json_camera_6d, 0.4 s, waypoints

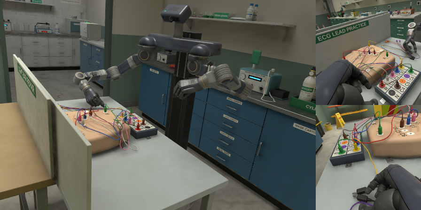R -355 -2 1571, 62 68 39, 20 34 -92, 11, tips 15 28 124, 15 65 126, 6 44 74, -10 40 66, -22 39 59. L 102 -41 1169, -35 62 70, 94 23 26, 11, tips 15 -28 125, 15 -65 126, 7 -43 74, -10 -41 66, -21 -39 60. Base. Camera 590, 10 -94 -33
{"right": {"position": [-0.355, -0.002, 1.571], "rotation": [0.761, -0.645, -0.075, 0.201, 0.343, -0.917], "gripper": 0.011, "thumb": [0.015, 0.028, 0.124], "index": [0.015, 0.065, 0.126], "middle": [0.006, 0.044, 0.074], "ring": [-0.010, 0.040, 0.066], "little": [-0.022, 0.039, 0.059]}, "left": {"position": [0.102, -0.041, 1.169], "rotation": [0.002, -0.747, 0.664, 0.939, 0.230, 0.257], "gripper": 0.011, "thumb": [0.015, -0.028, 0.125], "index": [0.015, -0.065, 0.126], "middle": [0.007, -0.043, 0.074], "ring": [-0.010, -0.041, 0.066], "little": [-0.021, -0.039, 0.060]}, "base": [0.000, 0.000, 0.000]}

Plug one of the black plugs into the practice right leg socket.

{"right": {"position": [-0.353, 0.009, 1.554], "rotation": [0.762, -0.643, -0.075, 0.198, 0.341, -0.919], "gripper": 0.011, "thumb": [0.014, 0.029, 0.124], "index": [0.015, 0.065, 0.126], "middle": [0.006, 0.044, 0.073], "ring": [-0.010, 0.040, 0.066], "little": [-0.021, 0.039, 0.059]}, "left": {"position": [0.102, -0.042, 1.169], "rotation": [0.003, -0.748, 0.664, 0.938, 0.231, 0.257], "gripper": 0.011, "thumb": [0.015, -0.029, 0.125], "index": [0.015, -0.065, 0.126], "middle": [0.007, -0.043, 0.074], "ring": [-0.010, -0.041, 0.066], "little": [-0.022, -0.039, 0.060]}, "base": [0.000, 0.000, 0.000]}
